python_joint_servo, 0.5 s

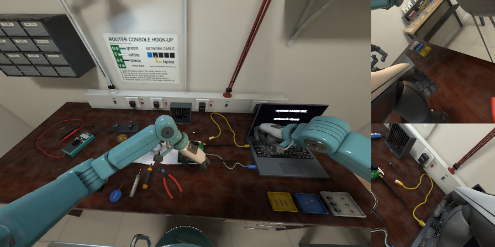R joints 39 65 -37 128 45 -72 43, 465 -282 898, 0 0 -100, 99 16 0, 10, tips 17 27 107, 17 68 108, 6 35 76. L joints 48 17 -54 104 66 -81 -37, 385 -19 833, 0 1 -100, 19 98 1, 46, tips 15 -17 124, 21 -77 126, 4 -78 125. Torso joints 270. Base. Head 3 47. Camera 160 1 1325, 69 4 -73, 6 -100 0
right.servo_j([0.686, 1.127, -0.648, 2.232, 0.788, -1.262, 0.753])
right.gripper.move(0.010)
right.move_thumb(0.017, 0.027, 0.107)
right.move_index(0.017, 0.068, 0.108)
right.move_middle(0.006, 0.035, 0.076)
left.servo_j([0.835, 0.303, -0.942, 1.812, 1.154, -1.419, -0.647])
left.gripper.move(0.046)
left.move_thumb(0.015, -0.017, 0.124)
left.move_index(0.021, -0.077, 0.126)
left.move_middle(0.004, -0.078, 0.125)
torso.move(0.270)
base.move(0.000, 0.000, 0.000)
head.move(0.060, 0.815)

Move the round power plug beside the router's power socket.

right.servo_j([0.692, 1.119, -0.651, 2.230, 0.786, -1.271, 0.753])
right.move_thumb(0.017, 0.027, 0.106)
right.move_middle(0.006, 0.035, 0.075)
left.servo_j([0.834, 0.307, -0.939, 1.811, 1.159, -1.418, -0.652])
left.move_thumb(0.015, -0.016, 0.124)
base.move(0.023, 0.033, 0.000)
head.move(0.058, 0.815)
